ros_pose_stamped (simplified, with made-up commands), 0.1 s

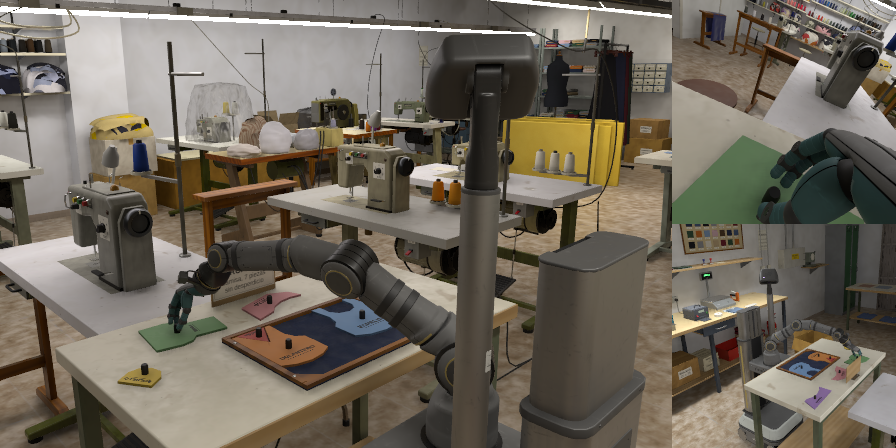R 669 236 869, 7 37 -92, 98 -18 0, 24, tips 13 22 105, 20 57 105, 5 59 105. Base. Camera -521 868 1428, 70 -67 -25, -69 -72 -1
pose: {position: {x: 0.6688, y: 0.2359, z: 0.8687}, orientation: {x: -0.755, y: -0.626, z: -0.150, w: 0.123}}
gripper: {position: 0.0237}
thumb: {thumb_x: 0.0126, thumb_y: 0.0216, thumb_z: 0.1047}
index: {index_x: 0.0203, index_y: 0.0573, index_z: 0.1053}
middle: {middle_x: 0.0054, middle_y: 0.0585, middle_z: 0.1049}
base: {forward: 0.0000, left: 0.0000, turn_left: 0.000}

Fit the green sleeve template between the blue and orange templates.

pose: {position: {x: 0.6692, y: 0.2357, z: 0.8617}, orientation: {x: -0.755, y: -0.626, z: -0.150, w: 0.124}}
gripper: {position: 0.0182}
thumb: {thumb_x: 0.0131, thumb_y: 0.0244, thumb_z: 0.1042}
index: {index_x: 0.0193, index_y: 0.0560, index_z: 0.1053}
middle: {middle_x: 0.0053, middle_y: 0.0581, middle_z: 0.1049}
base: {forward: 0.0000, left: -0.0002, turn_left: 0.000}
